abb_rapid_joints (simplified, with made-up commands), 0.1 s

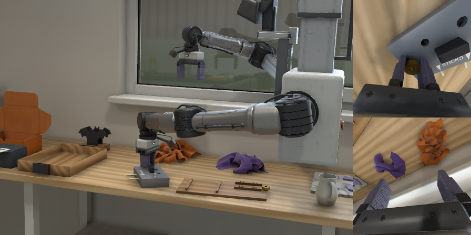R joints 124 52 -105 89 -70 102 -32, 528 -347 389, 1 0 -100, 93 -36 1, 94. L joints 79 -15 -93 32 -96 81 -141, 623 -114 51, 0 0 -100, 17 99 0, 27. Torso joints 425. Base. Camera -89 1671 577, 31 -93 -17, -95 -32 3
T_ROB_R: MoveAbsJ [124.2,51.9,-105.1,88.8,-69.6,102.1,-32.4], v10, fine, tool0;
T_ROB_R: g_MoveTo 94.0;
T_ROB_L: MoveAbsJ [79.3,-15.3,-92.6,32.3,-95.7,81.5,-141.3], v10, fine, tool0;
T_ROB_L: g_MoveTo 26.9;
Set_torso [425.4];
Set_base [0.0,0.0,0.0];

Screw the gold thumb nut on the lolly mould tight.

T_ROB_R: MoveAbsJ [124.2,51.9,-105.1,88.7,-69.6,102.1,-32.4], v10, fine, tool0;
T_ROB_L: MoveAbsJ [79.3,-15.4,-92.6,32.0,-95.6,81.4,-142.1], v20, fine, tool0;
T_ROB_L: g_MoveTo 0.0;
Set_base [0.1,0.0,0.0];
